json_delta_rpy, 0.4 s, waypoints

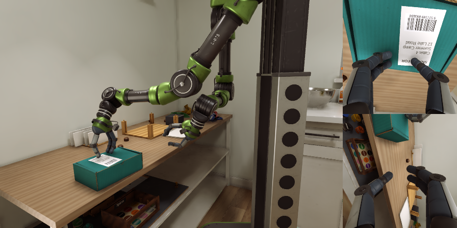R 369 20 119, 85 -32 -43, 37 -24 90, 30, tips 0 -24 146, 12 23 147, -12 23 147. L 642 107 91, 0 0 -100, 48 88 0, 41, tips 0 33 146, 12 -25 146, -12 -25 146. Base. Camera 300 957 407, 6 -98 -18, -100 -5 -3

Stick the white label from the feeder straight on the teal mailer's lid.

{"right": {"position": {"x": -10.1, "y": -12.1, "z": -0.7}, "rotation": {"roll": -0.1, "pitch": 0.0, "yaw": -0.4}, "thumb": {"thumb_x": 0.0, "thumb_y": -0.1, "thumb_z": 0.0}, "index": {"index_x": 0.0, "index_y": -0.2, "index_z": -0.1}, "middle": {"middle_x": 0.0, "middle_y": 0.1, "middle_z": -0.1}}, "left": {"position": {"x": -8.7, "y": 6.1, "z": 5.2}, "rotation": {"roll": 0.0, "pitch": 0.1, "yaw": 0.0}, "grip": 0.26, "thumb": {"thumb_x": 0.0, "thumb_y": -9.0, "thumb_z": -1.2}, "index": {"index_x": 0.0, "index_y": 0.4, "index_z": -0.1}, "middle": {"middle_x": 0.0, "middle_y": 0.3, "middle_z": -0.1}}}
